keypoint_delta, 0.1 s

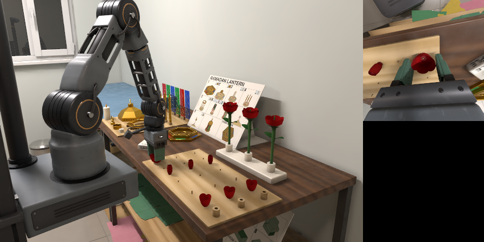R -107 435 1040, 0 100 1, -48 -1 88, 52. Base. Camera 476, -1 28 96, 100 2 0

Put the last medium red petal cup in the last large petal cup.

R500500500497500505503500495 B500500500
